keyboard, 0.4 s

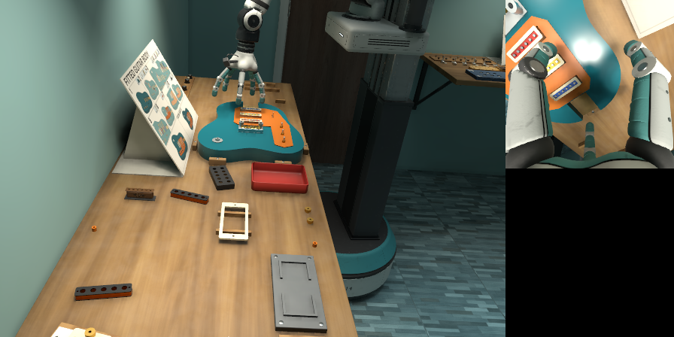R -12 507 1430, -9 99 -10, -2 10 99, 155, tips 0 -84 147, 82 -27 147, 51 70 147, -50 70 147, -82 -27 147. Base. Camera 600, 4 49 87, 100 -7 0

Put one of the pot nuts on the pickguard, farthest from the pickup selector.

> a25 r7 w14 i1 q5 x28 thumb 0 8 0 index -14 4 0 middle -8 -11 0 ring 8 -11 0 little 13 4 0
